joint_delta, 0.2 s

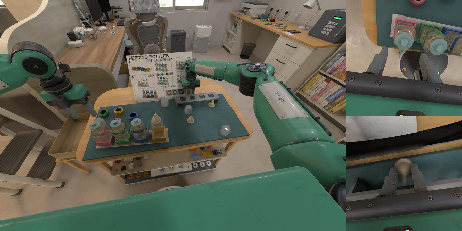R joints 89 20 -110 48 -72 86 -155, 739 -228 738, -22 -1 -98, 1 -100 1, 27. L joints 103 62 -89 121 101 -97 57, 476 285 937, 0 0 -100, -5 -100 0, 60. Torso joints 492. Base. Camera 131 -11 1279, 64 -10 -76, -15 -99 0

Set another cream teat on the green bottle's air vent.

R495483503463501507481497 L500500500499500500500500 B500500500
